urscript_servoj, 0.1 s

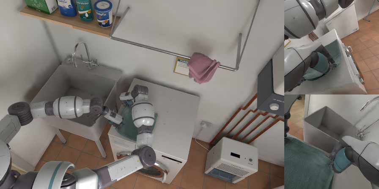R joints 51 46 -26 77 81 -81 -60, 720 -410 905, -3 -5 -100, 38 92 -6, 1, tips 22 38 152, 29 60 153, 5 59 153. L joints 81 3 -89 84 81 -48 -22, 533 -359 919, -1 -7 -100, 13 99 -7, 0, tips 22 -50 154, 31 -71 155, 6 -70 154. Torso joints 537. Camera -98 -508 2265, 56 -1 -83, 3 -100 4
servoj([0.8823, 0.8011, -0.4598, 1.3361, 1.4154, -1.4141, -1.0460]) # right
rq_move(253) # right
set_thumb([0.022, 0.038, 0.152]) # right
set_index([0.029, 0.060, 0.153]) # right
set_middle([0.005, 0.059, 0.153]) # right
servoj([1.4133, 0.0488, -1.5495, 1.4639, 1.4192, -0.8450, -0.3772]) # left
rq_move(255) # left
set_thumb([0.022, -0.050, 0.154]) # left
set_index([0.031, -0.071, 0.155]) # left
set_middle([0.006, -0.070, 0.154]) # left
set_torso([0.537])

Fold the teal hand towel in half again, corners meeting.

servoj([0.8907, 0.8077, -0.4559, 1.3410, 1.4220, -1.4294, -1.0376]) # right
rq_move(255) # right
set_thumb([0.024, 0.061, 0.145]) # right
set_index([0.029, 0.046, 0.148]) # right
set_middle([0.007, 0.051, 0.150]) # right
servoj([1.4110, 0.0478, -1.5501, 1.4608, 1.4208, -0.8443, -0.3800]) # left
set_thumb([0.024, -0.077, 0.142]) # left
set_index([0.029, -0.052, 0.147]) # left
set_middle([0.007, -0.062, 0.151]) # left
